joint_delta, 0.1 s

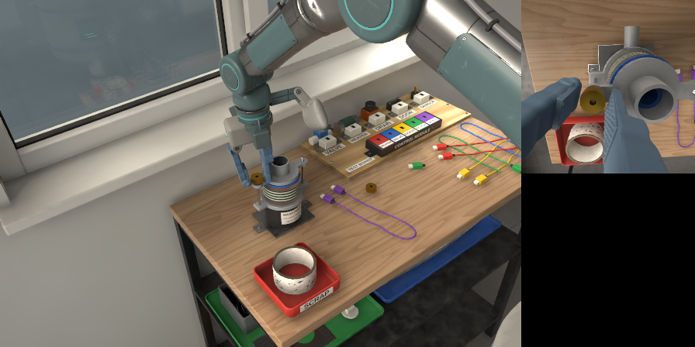R joints -3 58 71 -4 52 -155, 710 22 150, -2 -5 -100, -33 -94 6, 31. Torso joints 258. Camera 25 460 783, 67 -42 -61, -58 -81 -8

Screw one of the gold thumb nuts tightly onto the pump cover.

R498502496499501463469
